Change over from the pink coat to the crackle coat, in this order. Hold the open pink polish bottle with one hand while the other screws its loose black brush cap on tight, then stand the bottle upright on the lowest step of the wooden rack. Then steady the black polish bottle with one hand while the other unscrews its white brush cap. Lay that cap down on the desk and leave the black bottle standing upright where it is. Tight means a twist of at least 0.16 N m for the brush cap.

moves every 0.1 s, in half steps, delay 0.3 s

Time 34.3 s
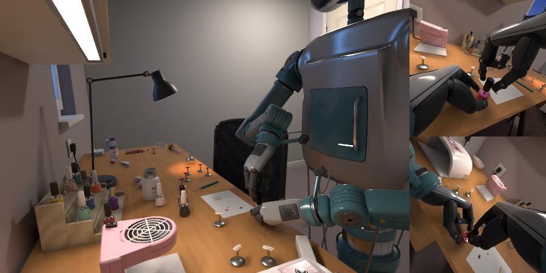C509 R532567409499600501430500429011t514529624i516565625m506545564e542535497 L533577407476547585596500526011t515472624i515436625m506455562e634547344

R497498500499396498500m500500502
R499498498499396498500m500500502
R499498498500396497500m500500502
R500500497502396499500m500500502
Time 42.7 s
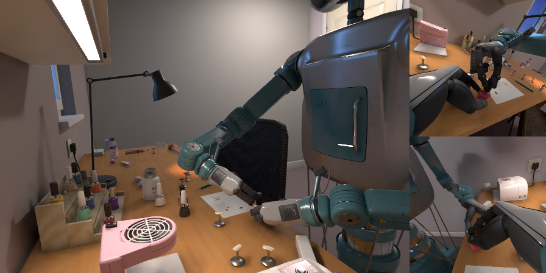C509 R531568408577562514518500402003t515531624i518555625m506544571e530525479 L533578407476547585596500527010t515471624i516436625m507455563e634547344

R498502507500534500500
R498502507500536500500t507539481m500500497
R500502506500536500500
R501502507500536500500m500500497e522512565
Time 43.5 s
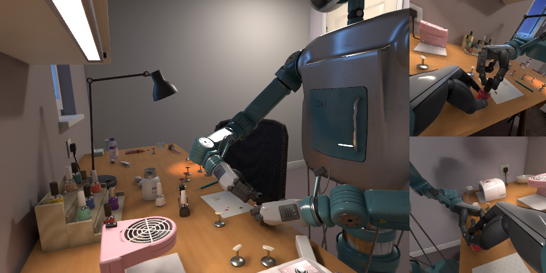C509 R531569409577562487483500402003t515531624i516555625m507544565e536530498 L533578407477547585596500526010t515471624i516436625m507455563e634547344

R502502506500536500500
R504502505500536500500
R504502505500536500500 Lt505465484
R504502505500534500500
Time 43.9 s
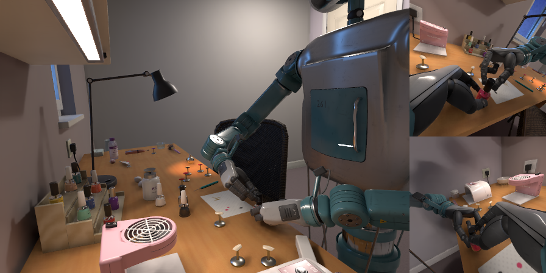C509 R531569409571562467457500409004t515531624i516555625m507545563e542532509 L533578407477547585596500526010t515471624i516436625m507455563e634547344

R505502503500534500500
R505502503500534500500
R504500502500522500500
hold
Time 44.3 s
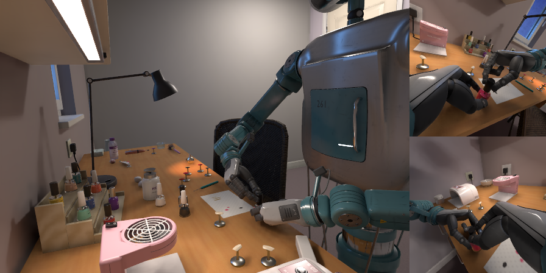C509 R531569410560562450435500424004t515531624i516555625m507545563e547532518 L533578407477547585596500526010t516471624i516436625m507455563e634547344

R500502500500502500500
hold
hold
R503502500500514500500
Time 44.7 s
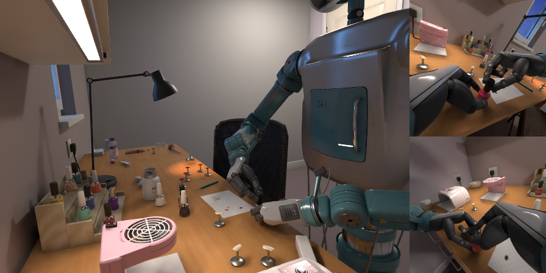C509 R532568410551562441424500435004t514531624i516555625m507545563e552533522 L534578407477547585596500526010t515471624i516436625m507455563e634547344

R506502500500528500500
R507502502500534500500
R507502502500536500500
R504502502498536501500
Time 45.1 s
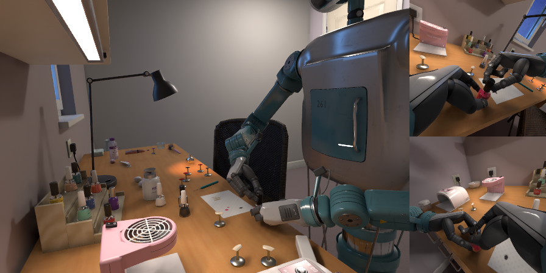C509 R532569410549562439422500438004t514531624i516555625m507545563e554534522 L533578407477547585596500526010t516471624i516436625m507455563e634547344

R504502502498534501500
R503504500500524500500t510538481
R500504500
hold
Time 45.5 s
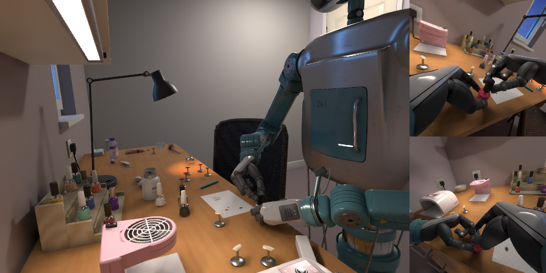C509 R532568410532562428409500459003t513532623i516555625m507545563e570542521 L534577407477547585597500526010t515471624i516436625m507455563e634547344

hold
R504502499500514500500
R504502499500528500500
R507504499500536500500e594520450
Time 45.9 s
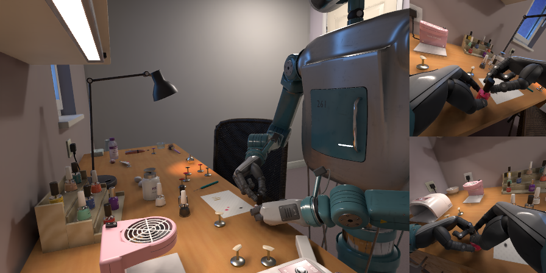C509 R532568410525562425405500468002t513533623i516556625m507545563e578545518 L533577407477547585597500526010t515470624i516436625m507455563e634547344

R506504500501536502500 Lt507465485
R504504502501536502500t512536482i508463476
R504504499500536500500e588504437
R503504500500524500500
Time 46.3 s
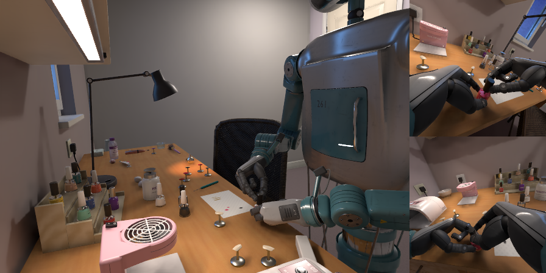C509 R533568410513561422401500484002t512533623i516556625m507545563e590548513 L533577407477547585597500526010t514470624i516436625m507455563e634547344

hold
R499504498
Rt514535482i508462476
R500504497500502500500
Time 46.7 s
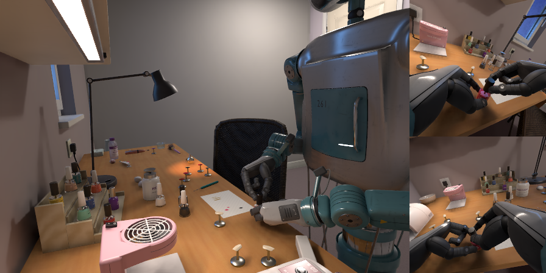C509 R533568410496561421400500505001t511534623i517556625m507545563e606549503 L533577407477547585597500526009t515470624i516436626m507455563e634547343

R500504500500510500500e518498484
R502504499500518500500e529496475
R503504497500522500500e534496468
R503504497501522502500e532496470
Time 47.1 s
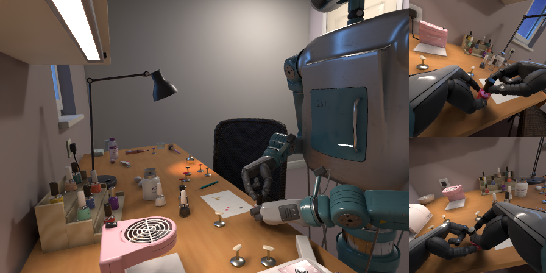C509 R533568410495561421400500506001t512534622i517557626m507545563e606549503 L533577407477547585597500526009t515470624i516436626m507455563e634547343

hold
R500504497502506499500t515534483i509462475
hold
hold
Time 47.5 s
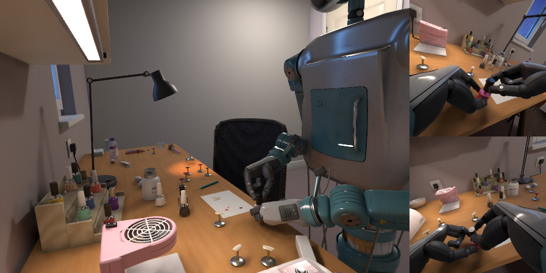C509 R533568411485561423402499519001t512535622i517557626m507545563e612549498 L533577407477547585597500526009t515469624i516436626m507455563e634547343

R497504497500492500500t512526489i506469483e471504522 Lt508467485i506537481
R496504498500482500500t505509497i502489496e444506545
R494504500500474500500t500499500i500501500
R495504497500470500500i500501500
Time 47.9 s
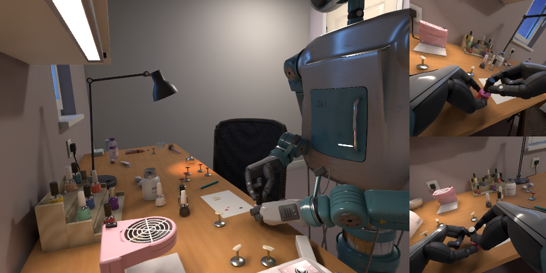C509 R533568411483562423402500521001t512535622i516557626m507545563e613548497 L533577407477547585597500526009t515469624i516436626m507455563e634547343

R495504497500466500500t500498500i499500499
R495504497500460500500t500497500i499500499
R495502497500448500500t500493501i499505499m500500502
R493500495500440500500t502491502i499506499 Lt502465485i507534482
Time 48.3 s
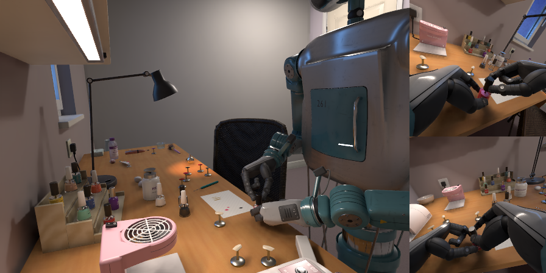C509 R533568410497562421400499504004t511534622i516560626m507545563e599549508 L534578407477547585597500526009t518470624i516437625m507455563e634547343

R490500498502440499500t503495502i500505499m500499507
R490500498502442499500t503500501m500499504
R492498499500450500500i500500501m500499506
R492498499500460500500m499500505 Lt499465485
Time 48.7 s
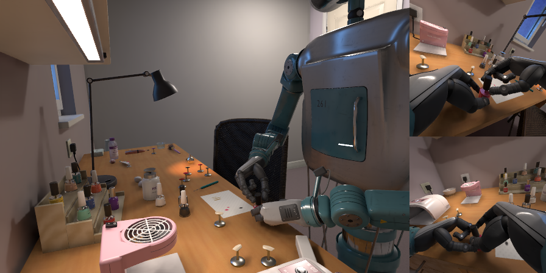C509 R533569409524562425405499468012t512527623i515566625m507545564e572542521 L534578407476547585596500526009t521471624i515438625m507455563e634547344

R493500498500466500500i500498500m499500505
R493500498502468499500m500500502e434448478
R492500497502466499500m500500501e468486472
R498498494500462500500m500500501 Lt498465484i507534482
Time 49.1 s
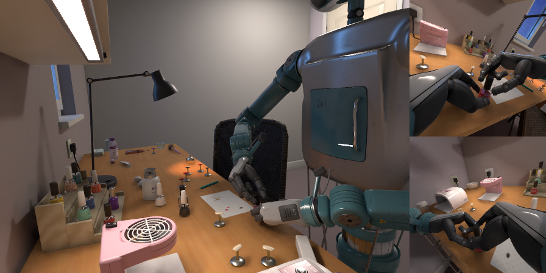C509 R532569410549562439422500437013t515527624i515568626m507543571e544526524 L533578407476547585596500527009t521471624i515438625m507455563e634547344

R500496494497470500500
hold
R500500500500496500500
hold
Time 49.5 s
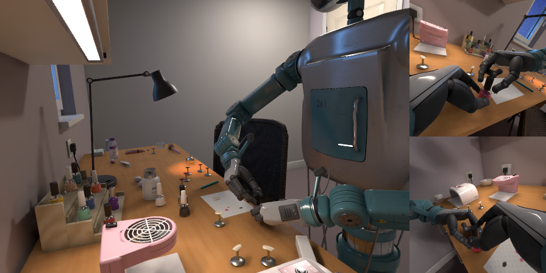C509 R531569410563562454441500420012t515527624i515566625m506543574e535521518 L533578407476547585596500527009t520471624i515438625m507455563e634547344

Lt500467486i506533483
Lt500483495i503517494
Lt501500500i499500500
Lt500501500i499499500
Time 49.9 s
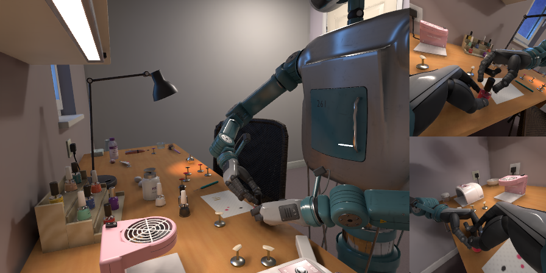C509 R531569409566562458446500416012t515527624i515566625m506543574e535522516 L533578407476547585596500527009t518471624i515438625m507455563e634547344

Lt500501500i500499500
Lt500501500i500499500
Lt500502499i500498499
Lt499507499i500492499m500501505
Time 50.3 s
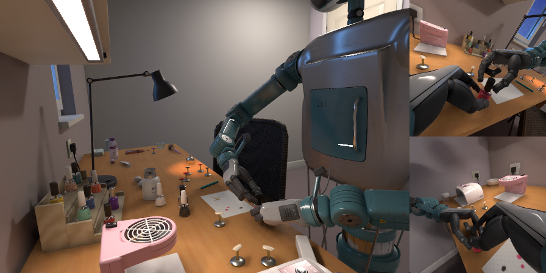C509 R532569409566562458446500416012t515527624i515566625m506543574e535522516 L533578407476547585596500527013t518473625i515436625m507455563e634547344

Lt498506500i500492500m500500506
Lt498503500i500495500m500500506
Lm500500506
Li500501500m500501505
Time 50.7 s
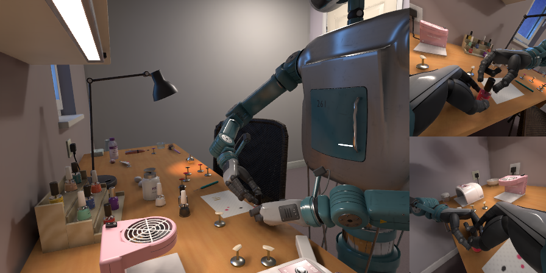C509 R531569409566562457446500416012t515527624i515566625m506543574e535522516 L533578407476547585596500527017t517476624i515432625m507456564e634547344

L500498500
hold
hold
L501500502m500500501
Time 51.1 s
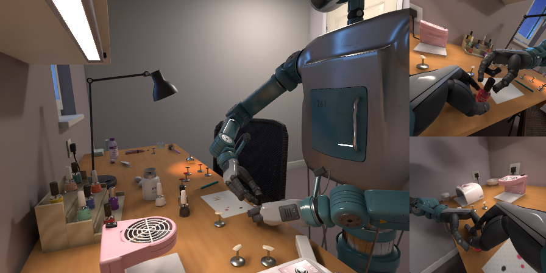C509 R531569409566562457446500416012t515527624i515566625m506543574e535522516 L533578407476547585596500527022t516479624i515427625m507456572e634547344

hold
L500500500
hold
Li500499500
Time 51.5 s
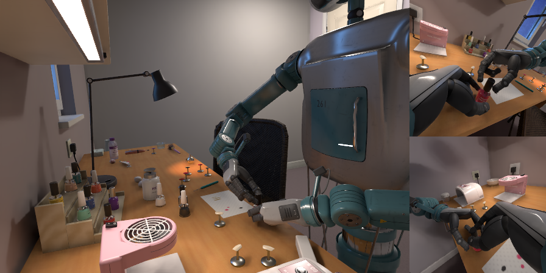C509 R531569409566562457446500416012t515527624i515566625m506543574e535522516 L534577407476547585596500527022t516479624i515428625m507457574e634547344

Lt500496500i500503500
hold
Lt500496500
Lt500497500i500503500
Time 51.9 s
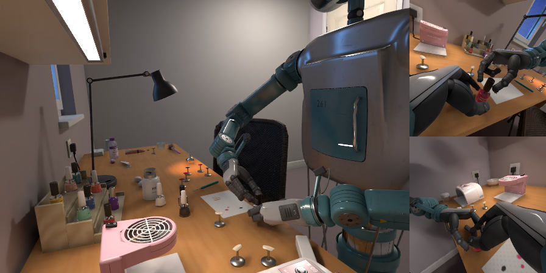C509 R531569409566562457446500416012t515527624i515566625m506543574e535522516 L534577407476547585596500527022t516479624i515428625m507457574e634547344

Lt499497500i500503500
Lt499497500i500503500
Lt500497500i500503500
Lt500497500i500504500
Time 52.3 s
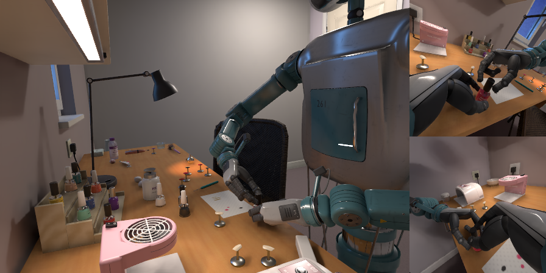C509 R531569409566562457446500416012t515527624i515566625m506543574e535522516 L534577407476547585596500527016t516475624i515431625m507457574e634547344

Lt500501500i500499500
Lt501488497i502512497m500500498
Lt502476492i503523492m500500497
Lt504469487i505530487m500500497
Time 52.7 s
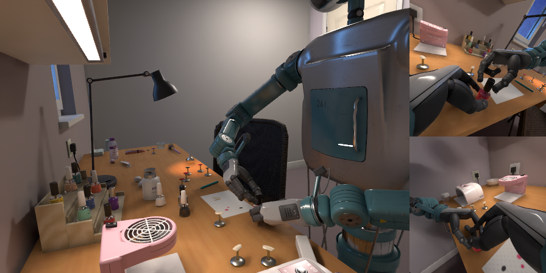C509 R532569409566562457446500416012t515527624i515566625m506543574e535522516 L534577407476547585596500527012t515472624i515433625m507457574e634547344

Lt503470487i505529487m500500497
Lt504468487i506531486m500500497
Lt503468486i506532485m500500497
L500502500m500500497
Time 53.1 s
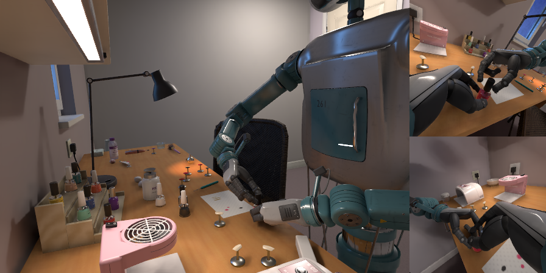C509 R531569409566562457446500416012t515527624i515566625m506543574e535522516 L534577407476547585596500527008t515469624i515436625m507457572e634547344

Lt504467485i506533484m500500497
Lm500500497
Rt501500501 Lm500500497
hold
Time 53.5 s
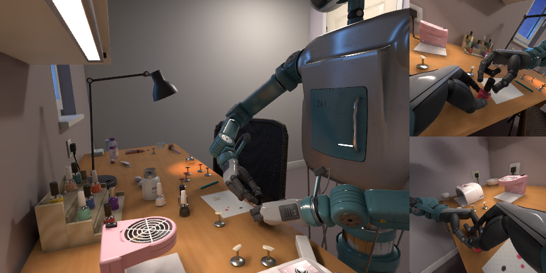C509 R532569409566562458446500416012t515527624i515566625m506543574e535522516 L533578407476547585596500527008t515469624i516436625m507457568e634547344

Lm500499498
hold
Lt504468486i506532485
Rt500500499 Lt501484495i502516495
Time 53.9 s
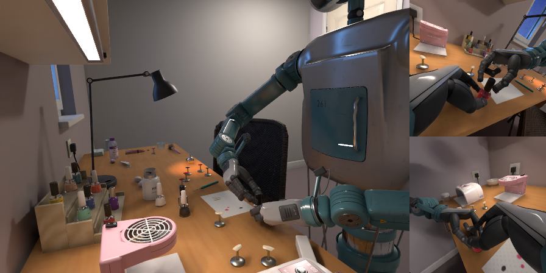C509 R531569409566562457446500416013t515527625i515566625m506543574e535522516 L534578407476547585596500527008t515469624i516436625m507457564e634547344

Lt500501500i501500500m500501501
Li501499500
Lt500501500i500499500
Rt500501500 Lt500501500i500499500
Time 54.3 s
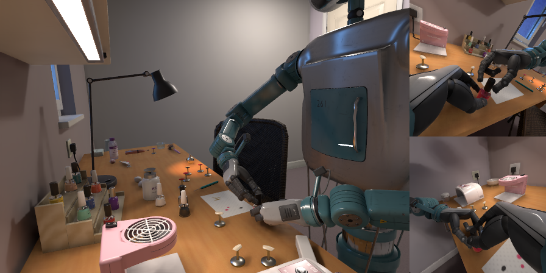C509 R532569409566562457446500416013t515527625i515566625m506543574e535522516 L534578407476547585596500527008t515469624i515436625m507456563e634547344

Lt500503500i500498500
Lt500508500i500493500m500500504
Lt500507500m500500506
Lt500504500i500496500m500500506
